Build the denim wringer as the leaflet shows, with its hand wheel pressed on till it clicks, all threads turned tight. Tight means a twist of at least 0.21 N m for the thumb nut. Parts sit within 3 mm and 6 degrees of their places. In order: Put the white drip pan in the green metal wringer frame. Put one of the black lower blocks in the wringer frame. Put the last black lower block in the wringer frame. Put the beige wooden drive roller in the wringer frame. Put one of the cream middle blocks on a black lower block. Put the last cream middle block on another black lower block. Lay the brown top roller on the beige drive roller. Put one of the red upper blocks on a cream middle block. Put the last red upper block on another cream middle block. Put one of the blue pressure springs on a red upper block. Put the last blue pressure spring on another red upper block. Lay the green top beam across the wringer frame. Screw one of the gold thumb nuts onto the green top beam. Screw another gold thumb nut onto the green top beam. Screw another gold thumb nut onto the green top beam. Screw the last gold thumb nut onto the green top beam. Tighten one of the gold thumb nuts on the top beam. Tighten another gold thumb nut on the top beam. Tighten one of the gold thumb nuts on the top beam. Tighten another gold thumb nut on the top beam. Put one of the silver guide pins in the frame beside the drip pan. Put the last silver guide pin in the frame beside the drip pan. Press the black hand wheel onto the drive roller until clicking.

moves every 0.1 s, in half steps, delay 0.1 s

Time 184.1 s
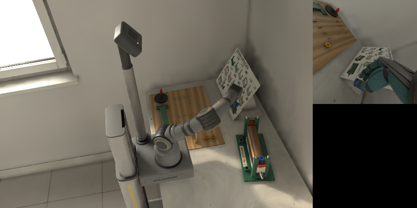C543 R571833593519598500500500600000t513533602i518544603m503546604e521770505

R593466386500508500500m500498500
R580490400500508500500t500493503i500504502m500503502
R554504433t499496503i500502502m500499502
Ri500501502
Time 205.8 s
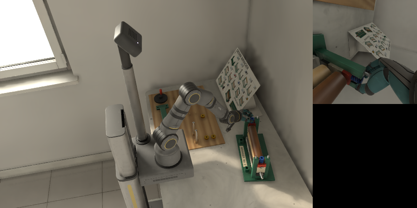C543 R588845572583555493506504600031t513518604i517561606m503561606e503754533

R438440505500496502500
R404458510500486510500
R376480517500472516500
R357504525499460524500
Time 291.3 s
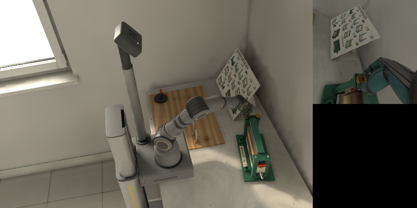C543 R582839572500600500572500569009t510524604i514555605m505537553e509757511

R502498498498548500500t511539477m500500499
R502498498500548500500
R502498496500548500500
R502498496500542500500t515539478i507461476
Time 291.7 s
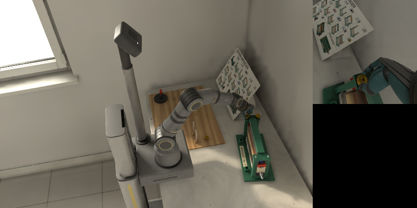C543 R582839572500600500588500548009t505525603i515554605m505537553e504753521

R502498494500534500500t517539477
R502498494500524500500
R502498494500520500500t519539477i507462476
R502498494498518500500
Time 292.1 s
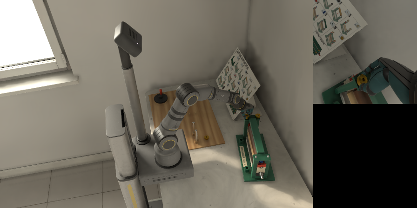C543 R582839573500600501595500532008t504525603i515554605m505537552e500751528

R500498494498518500500t520540476
R500498494498516500500
R500498494500516500500
R500498494500516500500
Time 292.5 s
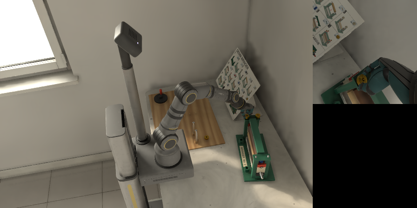C543 R582839572500600500597500524009t506524603i515554605m505537552e499751531

R500498498500500500500t519540475i508462477
hold
hold
hold
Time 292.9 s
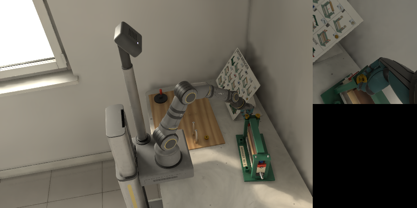C543 R582839572500600500597500523010t510524604i513555605m505537552e498751532

hold
Rt514539478i508465481
R500496500t506519494i503482494
R500494500t498500500i501500500
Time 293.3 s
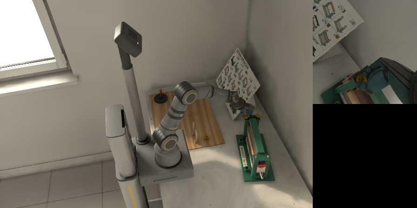C543 R582839572500600500597500524010t514524604i513555605m505537552e499751532

R500492500t498499500i500501500
R500490500t499499500i500501500
R500484498t500499499i500501499
R500474498t500497499i500503499
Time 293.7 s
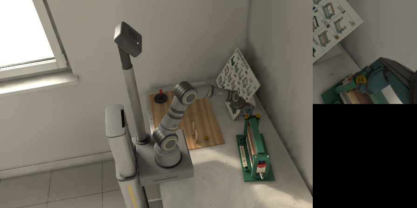C543 R582838572500600500597500523014t512521604i513558606m505537552e498751532

R496462500t501490500i500510500m500499504
R478456509t501486500i500514500m500498506
R451458523500496500500t501488500i500512500m500498506
R413480542500482500500t500493500i500506500m500500505
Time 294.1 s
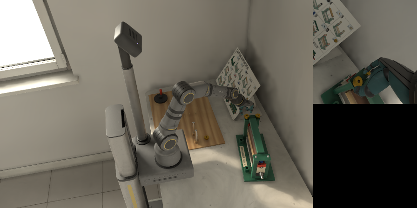C543 R581833573500600500597500523029t513511604i513569605m505536557e496750530

R383504559500466500500m500501504
R364528571500454500500m500501503
R358540577500446502500
R356548577500442502500
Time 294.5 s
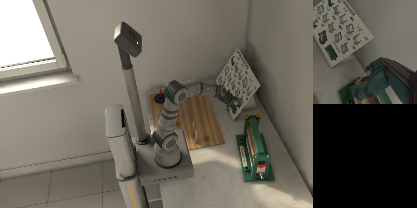C543 R563833583501600500592499540036t513506604i513572605m505536562e487746529

R356550577500440502500
R356554575500438502500
R356556573500436502500
R356560569500434502500
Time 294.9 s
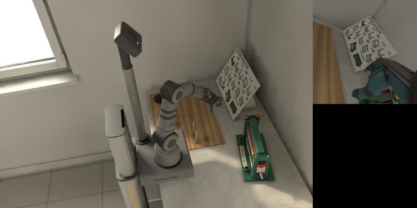C543 R540841595500600500574500568036t513506604i513572605m505536562e483745529

R354564565500432500500
R355568561500432500500
R353572554500432502500
R355578547502432502500
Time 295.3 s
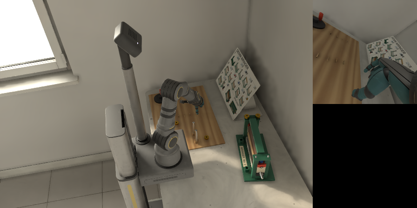C543 R517851606501600499544500590036t513506604i513572605m505536562e483746533

R357582537502432502500
R363586525502434502500
R376584515500438500500e500540578
R402574506500452500500e496538568
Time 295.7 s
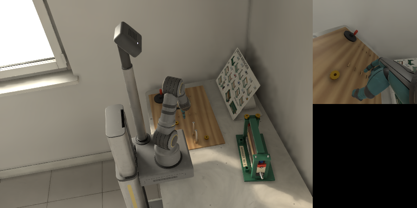C543 R494865612500600500507500600036t513506604i513572605m505536562e485750544

R432560500500466500500e493532556
R462538497
hold
hold
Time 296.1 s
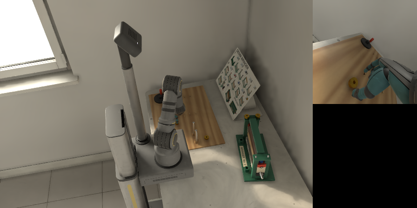C543 R483874613500600500489500599036t513506604i513572605m505536562e484756554

hold
hold
R502514496500498502500t500506500i500495500
R502526496
R504534494i500495500
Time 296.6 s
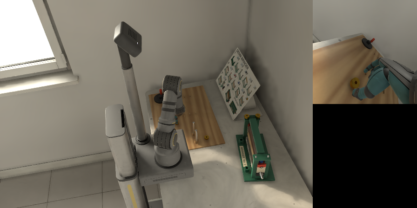C543 R482875613500600500488500599032t513508604i513570605m505536562e484756555

R504532496t500504500i500495500
R502528496t500504500i500495500
R500524498t500504500i500495500
R500516498t500504500i500495500
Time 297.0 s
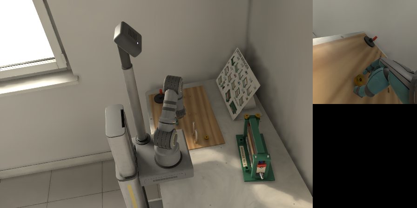C543 R483880612499600500488500599025t513513604i513565605m505536562e485760559

Rt500504500i500495500
R502502498t500504500i500495500
Rt500504500i500495500
Rt500504500i500495500
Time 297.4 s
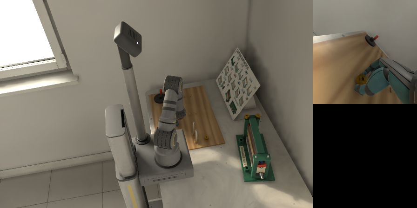C543 R482882612500600500487500599017t513518604i513558605m505536562e485762561

Ri500495500
Rt500501500i500498500
Rt500505499i501495498m500500499
Rt500509498i501491497m500500497
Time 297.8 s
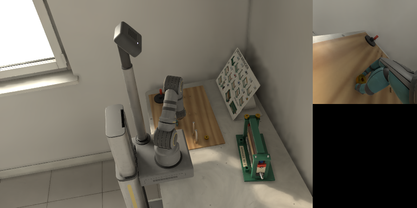C543 R483882612500600500487500599014t513519605i513556606m505536562e485762561

Rt500511498i501490497
Rm500500497
R502496498t501511498i502490498m500500497
R500486498502500500500
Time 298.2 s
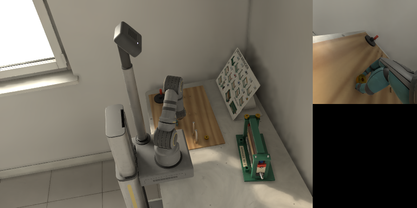C543 R483882612500600500487500599012t513521604i513555605m506536559e485762561

R500468498m500500497
R516452498502510498500
R544444497500524498500
R580440494500540500500i501489497m500500498
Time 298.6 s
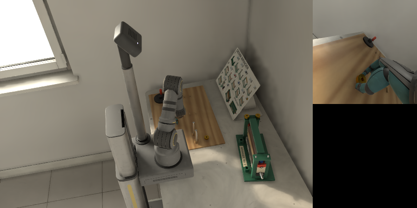C543 R483878612500600501490499599012t513521604i513555606m506536555e485759558

R616438487500550500500
R643438477500556500500
R657438468500558500500m500501499
R657436458500558500500
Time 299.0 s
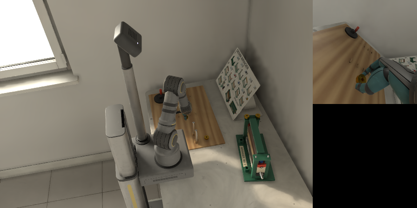C543 R498869611500600500512500599012t513521604i513555605m506536554e486753549

R655436448500558500500
R652434438500558500500
R648432430500558498500
R642430419500558498500
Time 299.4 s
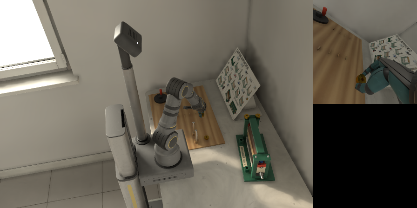C543 R526858602500600500547500588013t513521604i513555605m506537553e489750539

R634430409500560500500
R628430401500560500500
R623430391500562500500
R615434383500562500500
